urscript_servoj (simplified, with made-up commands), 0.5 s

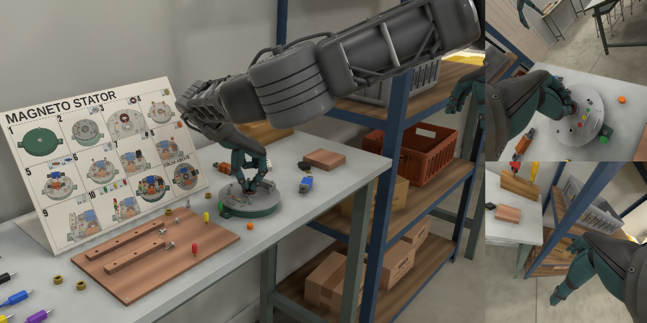R joints 77 31 -103 131 33 -91 103, 384 -28 169, 0 0 -100, 100 1 0, 96, tips 15 -12 123, 21 106 124, 4 106 125, -13 107 122. L joints 8 67 -21 73 109 -80 -106, 399 512 50, 0 0 -100, -2 100 0, 0, tips 15 -40 123, 23 -56 125, 6 -55 125, -10 -40 66. Torso joints 468. Base. Camera -501 780 529, 88 -25 -41, -27 -96 1
right: servoj([1.3464, 0.5443, -1.7929, 2.2778, 0.5753, -1.5888, 1.8055])
right: rq_move(0)
right: set_thumb([0.015, -0.012, 0.123])
right: set_index([0.021, 0.106, 0.124])
right: set_middle([0.004, 0.106, 0.125])
right: set_ring([-0.013, 0.107, 0.122])
left: servoj([0.1405, 1.1708, -0.3724, 1.2795, 1.8946, -1.3975, -1.8536])
left: rq_move(254)
left: set_thumb([0.015, -0.040, 0.123])
left: set_index([0.023, -0.056, 0.125])
left: set_middle([0.006, -0.055, 0.125])
left: set_ring([-0.010, -0.040, 0.066])
set_torso([0.468])
set_base([0.000, 0.000, 0.0000])

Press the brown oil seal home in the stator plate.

right: servoj([1.3492, 0.5497, -1.7916, 2.2836, 0.5787, -1.5904, 1.8035])
left: servoj([0.1407, 1.1469, -0.3848, 1.2586, 1.8764, -1.3843, -1.8684])
left: rq_move(214)
left: set_thumb([0.014, -0.029, 0.126])
left: set_index([0.024, -0.059, 0.127])
left: set_middle([0.007, -0.059, 0.127])
left: set_ring([-0.010, -0.041, 0.066])
set_torso([0.466])
set_base([0.000, 0.000, -0.0002])
